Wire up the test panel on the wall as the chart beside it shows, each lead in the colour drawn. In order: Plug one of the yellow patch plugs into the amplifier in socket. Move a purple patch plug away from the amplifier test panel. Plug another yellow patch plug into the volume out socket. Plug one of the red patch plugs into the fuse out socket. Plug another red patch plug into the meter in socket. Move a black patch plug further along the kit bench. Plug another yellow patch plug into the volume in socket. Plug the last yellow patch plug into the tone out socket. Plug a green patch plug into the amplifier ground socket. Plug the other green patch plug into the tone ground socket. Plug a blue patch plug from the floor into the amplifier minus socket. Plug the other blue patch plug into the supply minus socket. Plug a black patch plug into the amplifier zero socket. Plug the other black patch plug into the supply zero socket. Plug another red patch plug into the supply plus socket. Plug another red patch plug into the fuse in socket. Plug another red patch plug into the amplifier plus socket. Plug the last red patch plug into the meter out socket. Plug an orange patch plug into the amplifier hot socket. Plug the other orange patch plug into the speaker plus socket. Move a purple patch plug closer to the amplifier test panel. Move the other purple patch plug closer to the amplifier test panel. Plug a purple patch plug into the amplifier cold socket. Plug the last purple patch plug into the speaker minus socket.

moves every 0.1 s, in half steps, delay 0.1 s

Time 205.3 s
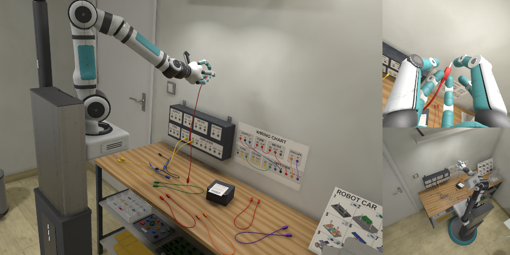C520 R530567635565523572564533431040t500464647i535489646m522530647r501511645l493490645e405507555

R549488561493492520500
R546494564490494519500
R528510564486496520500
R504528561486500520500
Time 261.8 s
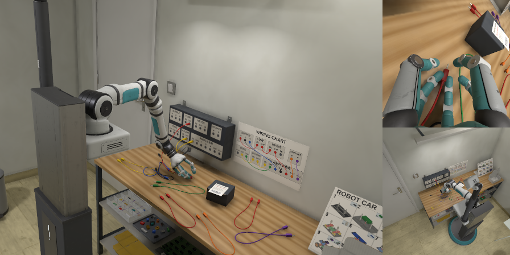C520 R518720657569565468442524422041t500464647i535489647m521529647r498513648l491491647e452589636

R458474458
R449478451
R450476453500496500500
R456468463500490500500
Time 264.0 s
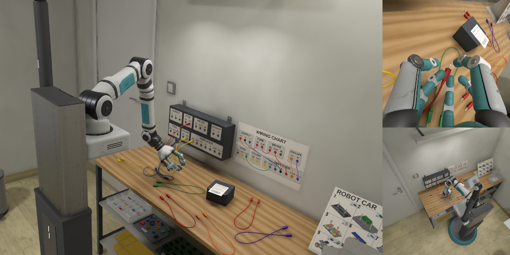C520 R502705647572566479454523414040t500464647i535489647m521529647r503511645l496490644e445565634

hold
hold
R499478509503490501500
R498454524503480503500
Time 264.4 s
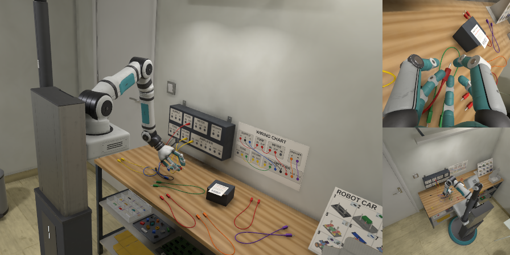C520 R502703648573566482457524413040t500464647i535489647m521529647r503511645l496490644e445564633

R497432537503470503500
R497416548505462502500
R495404555505456502500
R495400562504450500500
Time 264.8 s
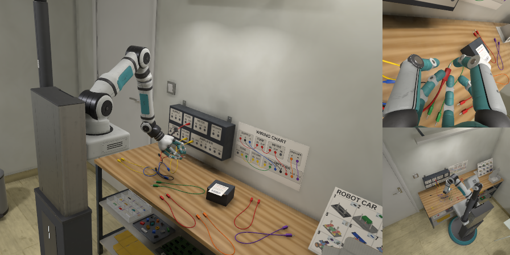C520 R501685660573568504482526405040t500464647i535489647m521529647r503511645l496490644e441547625

R494404569504446499500
R493408573503446497500
R496418574500448494500
R502430574499450492500
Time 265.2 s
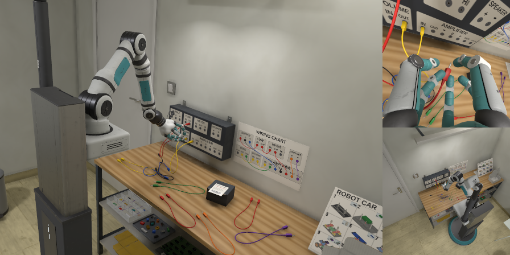C520 R499666677567566534522526406040t500464647i535489647m521529647r503511645l496490644e438533615

R514450570500460494500
R526470563499472496500
R538490556499484498500
R546502549
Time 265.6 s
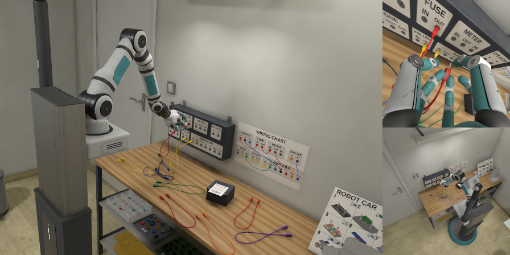C520 R504658692560564548544524413040t500464647i535489647m521529647r503511645l496490644e440533613

R546508542
R539506536
R529504525
R518502514
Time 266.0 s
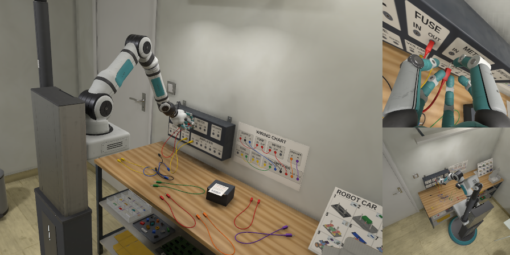C520 R513661701560564548544524413040t500464647i535489647m521529647r503511645l496490644e445539617

R508500505
hold
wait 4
Ri487504500
hold
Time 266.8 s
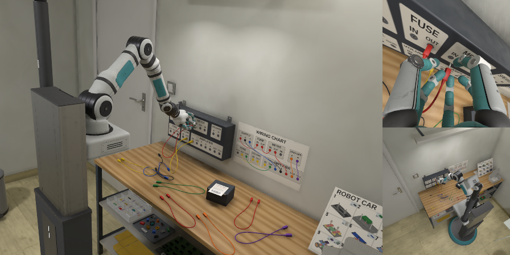C520 R514661702560564548544524413040t500464647i534489647m521529647r503511645l496490644e445540618

hold
hold
hold
hold
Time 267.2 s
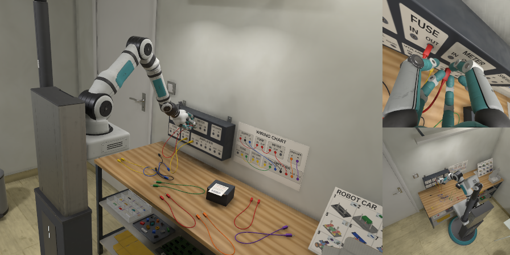C520 R514661702560564548544524413040t500464647i522493647m521529647r503511645l496490644e445540618

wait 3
R505498502495496504500
R511498507492494507500
R511498507493494509500
R508500505495494508500
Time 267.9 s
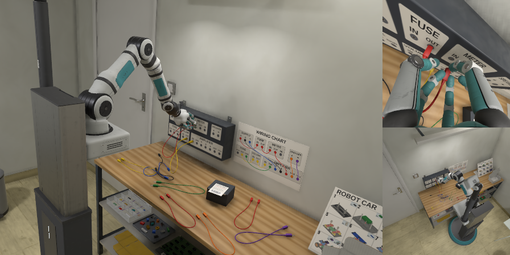C520 R515661704556568547545522414040t500464647i522493647m521529647r503511645l496490644e447540617

R507500506
R505500502
R504500500
R506500500500500500500
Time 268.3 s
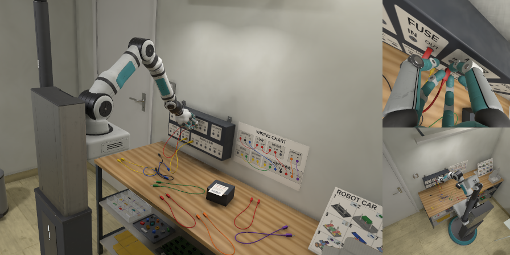C520 R517662705553570547547522414040t500464647i522493647m521529647r503511645l496490644e448541618

R506502498
R504500499
R504498500
R504496500
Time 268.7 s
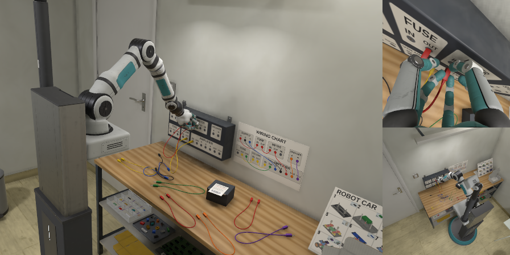C520 R518662706553570547547522414040t500464647i522493647m521529647r503511645l496490644e448542618

R502496499
hold
hold
hold
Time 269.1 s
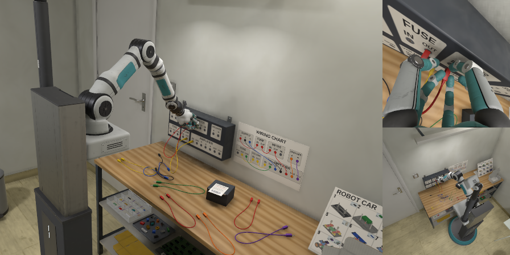C520 R518662706553570547546522414040t500464647i522493647m521529647r503512645l496490644e448542618

R500498496506500493500
R500498496512500487500
R499498496515500484500
R499498496517500483500
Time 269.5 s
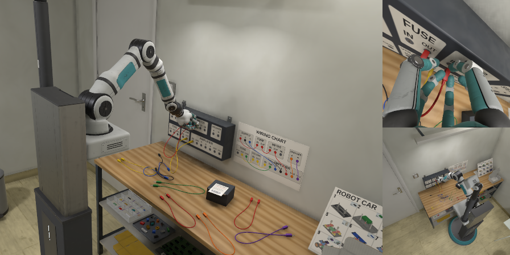C520 R518662706558564551548524416040t500464647i522493647m521529647r503512645l495490644e448543619

R499498498514500486500
R503498501
R506496504
R508496503
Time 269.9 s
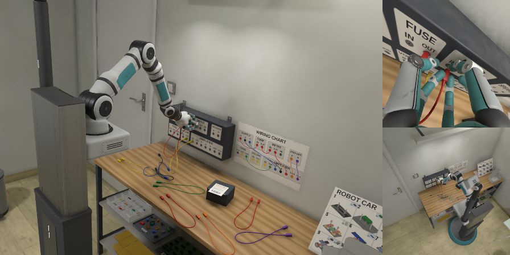C520 R518662707562556555550526417040t500464647i522493647m521529647r502512645l495491644e448545620

R506496504
hold
R501498497
hold
